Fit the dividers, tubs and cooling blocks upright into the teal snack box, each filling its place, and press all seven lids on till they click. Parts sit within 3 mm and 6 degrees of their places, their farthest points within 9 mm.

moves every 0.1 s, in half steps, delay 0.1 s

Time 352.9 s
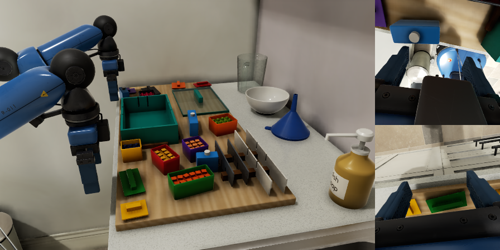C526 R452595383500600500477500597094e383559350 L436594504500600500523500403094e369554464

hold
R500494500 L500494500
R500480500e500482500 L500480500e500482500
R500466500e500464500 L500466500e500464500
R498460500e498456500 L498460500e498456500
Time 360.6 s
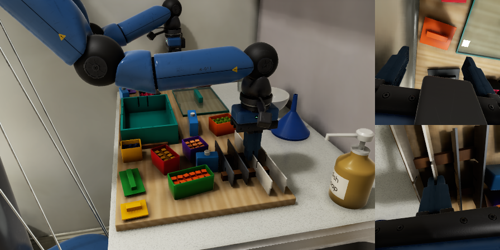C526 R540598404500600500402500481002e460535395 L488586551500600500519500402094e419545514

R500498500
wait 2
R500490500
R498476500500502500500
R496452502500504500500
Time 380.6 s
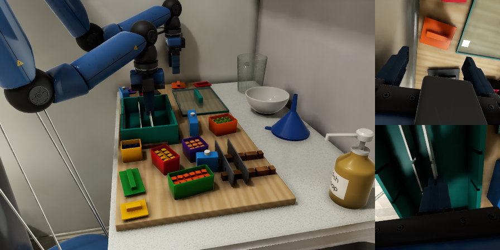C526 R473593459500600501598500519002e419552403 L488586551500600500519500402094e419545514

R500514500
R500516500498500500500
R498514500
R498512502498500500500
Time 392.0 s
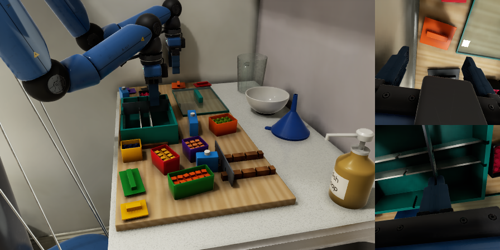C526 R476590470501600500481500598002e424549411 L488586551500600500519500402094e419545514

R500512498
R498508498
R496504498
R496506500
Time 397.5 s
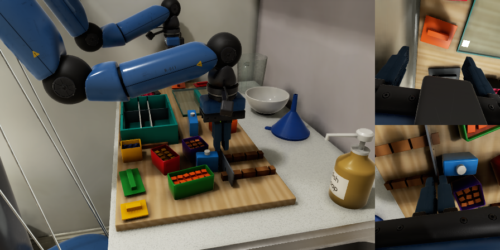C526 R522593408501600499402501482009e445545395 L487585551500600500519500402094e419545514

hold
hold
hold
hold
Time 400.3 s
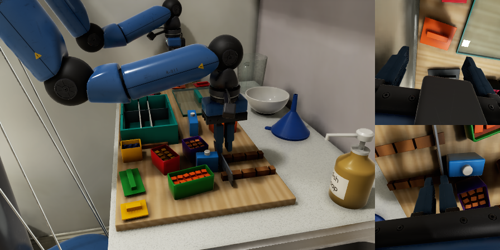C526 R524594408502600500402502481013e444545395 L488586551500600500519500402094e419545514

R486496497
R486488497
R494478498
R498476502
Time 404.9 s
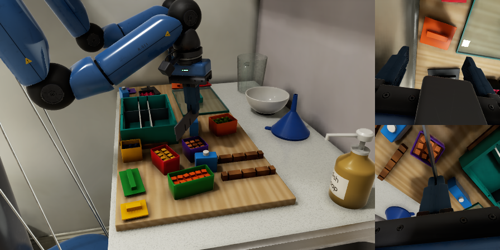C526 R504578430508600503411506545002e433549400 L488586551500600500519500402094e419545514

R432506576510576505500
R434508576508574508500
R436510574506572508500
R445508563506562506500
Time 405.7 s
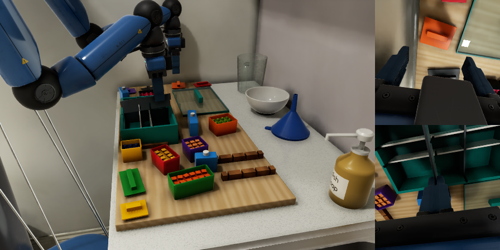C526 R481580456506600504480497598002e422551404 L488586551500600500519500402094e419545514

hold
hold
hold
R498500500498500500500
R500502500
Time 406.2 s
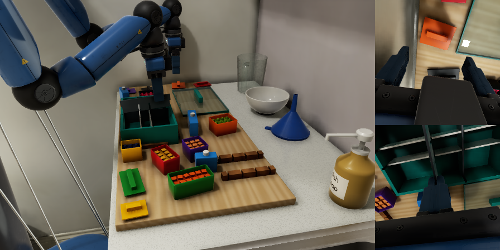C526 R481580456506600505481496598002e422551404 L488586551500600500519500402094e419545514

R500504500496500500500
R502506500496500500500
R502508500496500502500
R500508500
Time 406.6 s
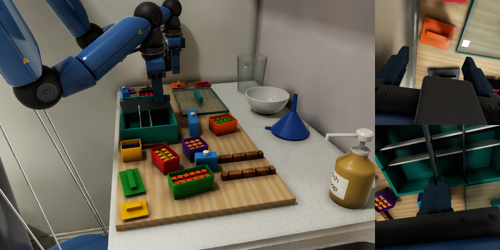C526 R481581456505600502481499598002e423551405 L488586551500600500519500402094e419545514

R498506500498500500500
R496504500
R498506500500500502500
R498510498500500504500
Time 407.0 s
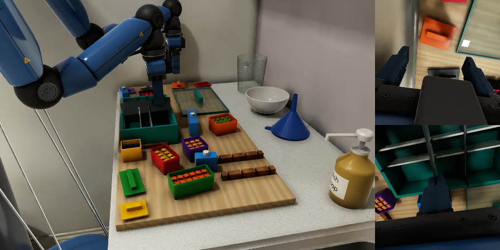C526 R481583457505600501481500598002e423551405 L488586551500600500519500402094e419545514

R500514498498500504500
R500516500498500506500
R500514500
R500512500500500502500
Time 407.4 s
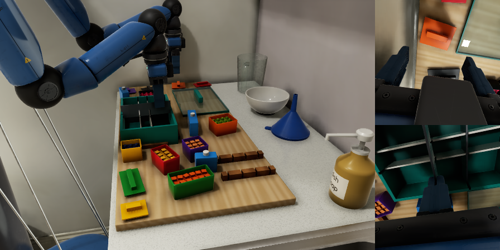C526 R481586456501600500481500598002e423551406 L488586551500600500519500402094e419545514

R500510500500500502500
R500508500
R500504502
R498502504
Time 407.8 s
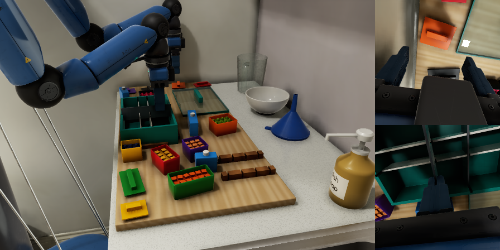C526 R481588456500600500481500598002e424551405 L488586551500600500519500402094e419545514

R498502504
R500502504
R502500502
R502498500
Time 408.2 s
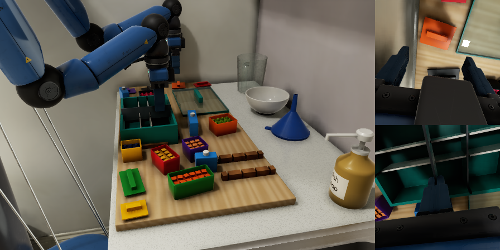C526 R481589457499600500481500598002e424551406 L488586551500600500519500402094e419545514

R502500498
R500500496
R500502498
R500504500
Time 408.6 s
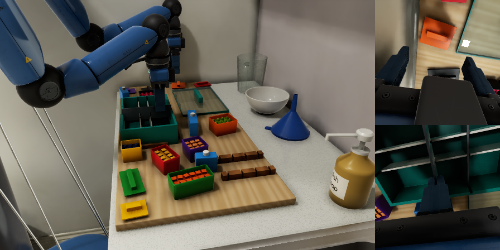C526 R481589457500600500481500598002e424551406 L488586551500600500519500402094e419545514

hold
hold
hold
R498506500500500498500
R498510500500500494500
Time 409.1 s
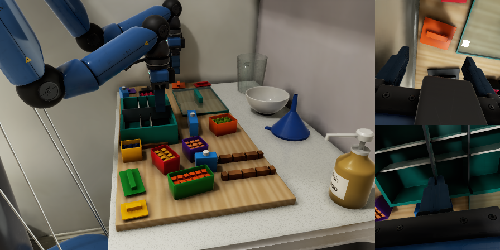C526 R481589457500600500481500598002e424551406 L488586551500600500519500402094e419545514

R500512500
R500510500502500498500
R498508498
R496504498
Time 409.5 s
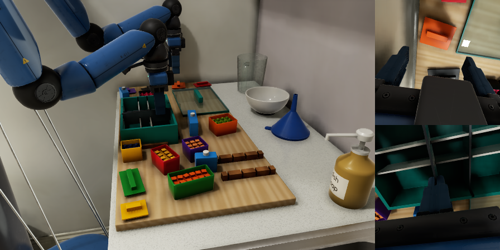C526 R481592457502600500481500598002e422551405 L488586551500600500519500402094e419545514

R498506498
R498510500
R500516500498500502500
R500518500498500504500
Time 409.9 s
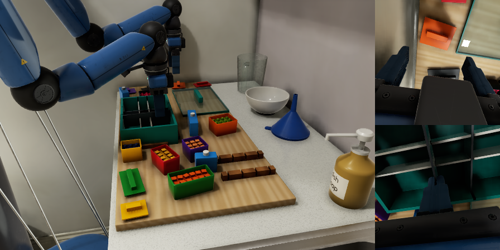C526 R481594457502600501481500598002e421551404 L488586551500600500519500402094e419545514

R502516500
R502512500500500502500
R500506500
hold
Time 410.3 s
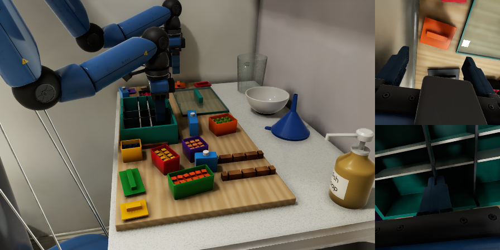C526 R481597457500600500481500598002e422551404 L488586551500600500519500402094e419545514

hold
R500500500500500500512
hold
hold
hold
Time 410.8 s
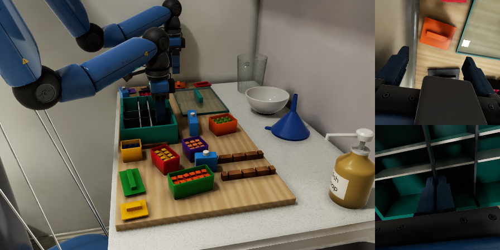C526 R481597457500600500481500598013e422551404 L488586551500600500519500402094e419545514

hold
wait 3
R500492500
R500480500
R500460500
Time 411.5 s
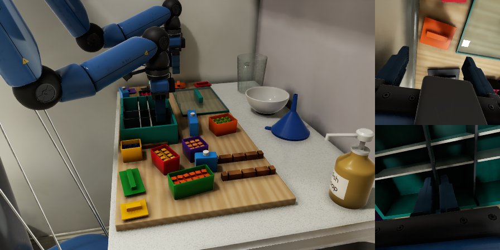C526 R481596457500600500481500598014e422551405 L488586551500600500519500402094e419545514

R500446498500500500508
R505452490
R515464475500502500500
R531480446502504498500
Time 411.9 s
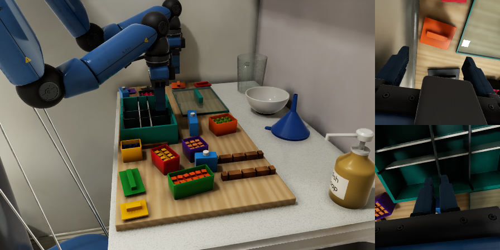C526 R482586455500600500481500598014e424551405 L488586551500600500519500402094e419545514

R545494419502504498500
R555500403500504500500
R558500397498504500500
R558500395498506500500
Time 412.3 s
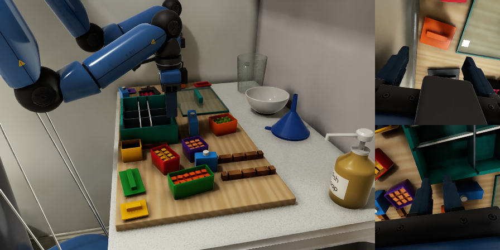C526 R493585437501600501484499599022e425551401 L488586551500600500519500402094e419545514

R558500397498506500500
R558500399498506500500
R556500401498504500500
R549500413498504500500
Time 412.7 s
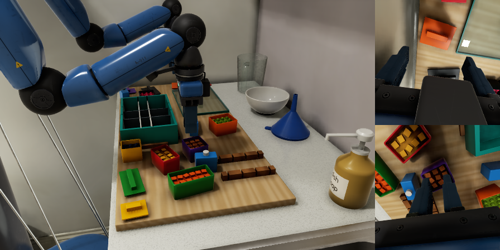C526 R505585414500600501489499599022e430550396 L488586551500600500519500402094e419545514

R540500432498504500500
R524500459
R511498479
R504498494
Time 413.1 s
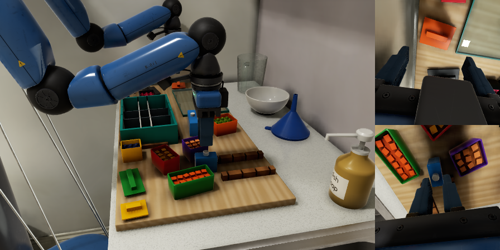C526 R513585402500600500490500600022e436549393 L488586550500600500519500402094e419545514

hold
hold
hold
R500506500500502500500
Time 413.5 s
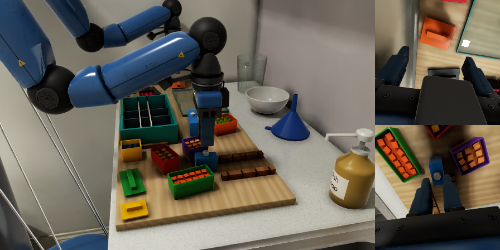C526 R513585401500600500490500600022e437548392 L488586551500600500519500402094e419545514

R500512500
R498522500
R498528500
R498530500
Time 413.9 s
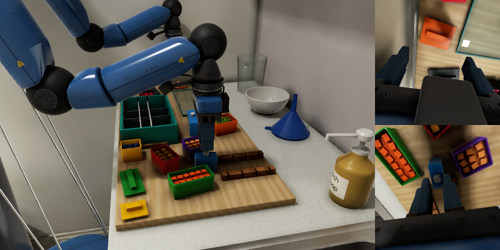C526 R513588401500600500491500600022e436549392 L488586551500600500519500402094e419545514

R500524500
R500516500
R500508500
hold
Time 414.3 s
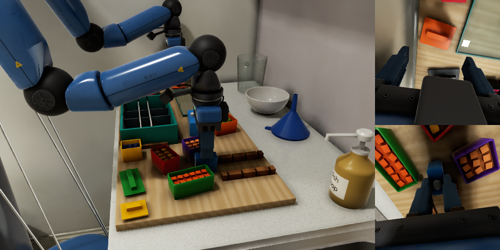C526 R513593401500600500491500600022e435549392 L488586551500600500519500402094e419545514

R500500500500500500478
hold
hold
hold
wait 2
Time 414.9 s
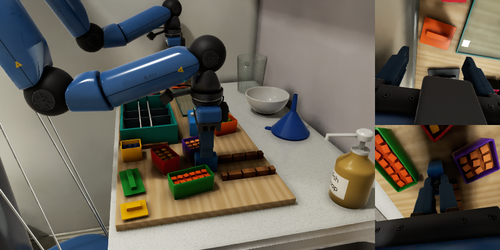C526 R513593401500600500491500600013e435549392 L488586551500600500519500402094e419545514

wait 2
R500492500
R500478500
R498452500500502498500
R492428504502504494500
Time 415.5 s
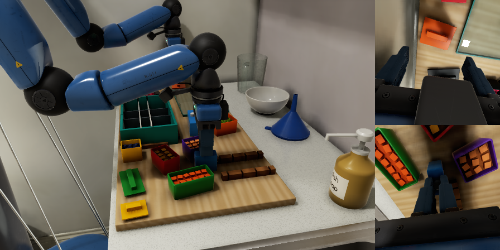C526 R513591401500600500491500600013e435549392 L488586551500600500519500402094e419545514

R475424523505516484500
R455432547509532475500
R436454572511550479500
R423476591516564491500
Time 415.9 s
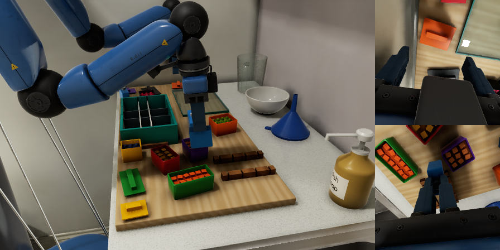C526 R508576406512599503504497600013e429551393 L488586550500600500519500402094e419545514

R421492599520570499500
R426500600520570505500
R428504600521570509500
R426506602521572511500
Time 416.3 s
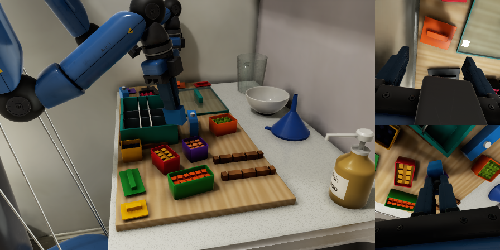C526 R491573427518598507552485584013e417553394 L487586551500600500519500402094e419545514

R426508602519572513500
R427508598515568515500
R437508588511560515500
R450508571509548514500
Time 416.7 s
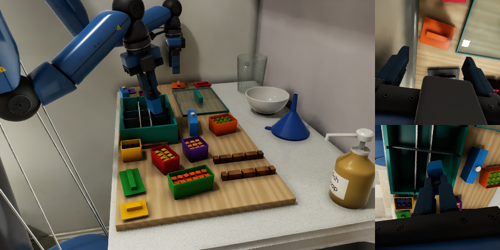C526 R475574449514598511588482543013e414554396 L488586550500600500519500402094e419545514

R469506546507532510500
R485502523502516504500
R494500508
hold
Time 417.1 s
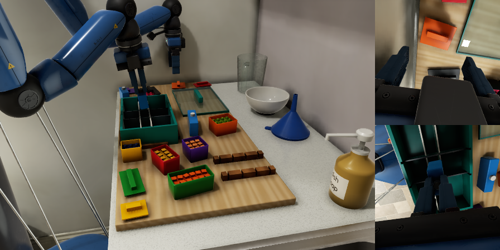C526 R468575460511599512597487519013e414553400 L488586551500600500519500402094e419545514

hold
hold
R500504500500502502500
R500510502498502502500
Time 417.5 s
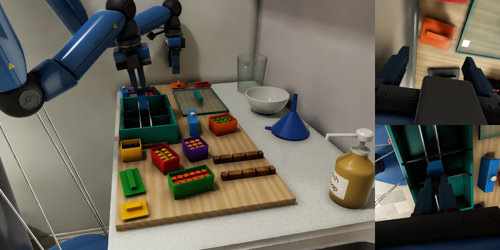C526 R467575460511599512598487518013e414553400 L488586551500600500519500402094e419545514

R502518502494502504500
R502526504492502506500
R502530504490500509500
R502530504490500509500
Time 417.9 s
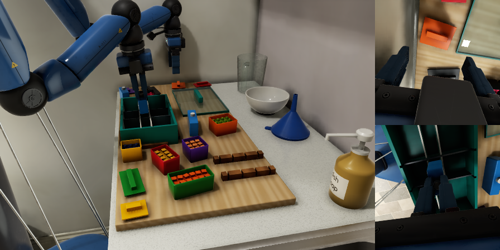C526 R468580461506600507598492517013e415553401 L488586551500600500519500402094e419545514

R504530504490500509500
R502530504492500506500
R502530502496500504500
R500528500
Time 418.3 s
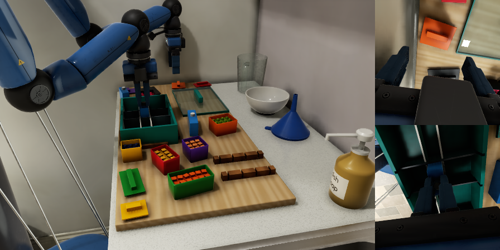C526 R469587462501600500598499518013e418552404 L488586551500600500519500402094e419545514

R498522498
R498516498
R500508500
R500504500
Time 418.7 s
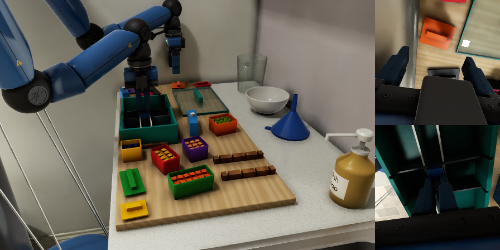C526 R468592461500600500598500518013e417552403 L488586551500600500519500402094e419545514

hold
hold
R500500500
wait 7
R500500500500500500510
R500500500500500500507
hold
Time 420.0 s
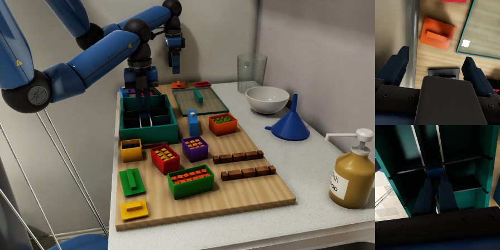C526 R469592461500600500598500518013e417552403 L488586551500600500519500402094e419545514

hold
hold
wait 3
R500490500
R500480500
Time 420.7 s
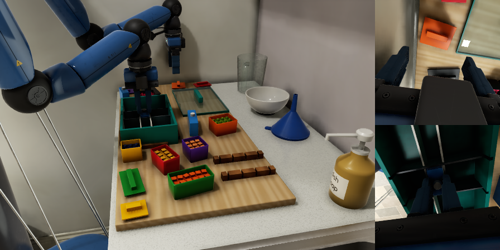C526 R469592462500600500598500518020e417552403 L488586551500600500519500402094e419545514

R506470500
R516466497502500498503
R546476491500504500500
R579488485498508502500
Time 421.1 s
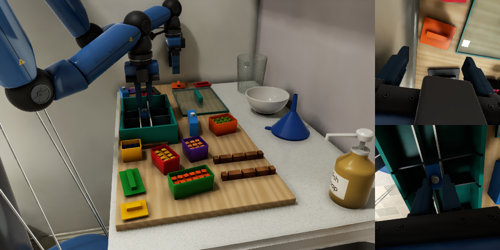C526 R470586461501600501598499518020e419552404 L488586551500600500519500402094e419545514

R607496482498510502500
R621500479500510500500
R611500480500508500500
R589498483500506500500
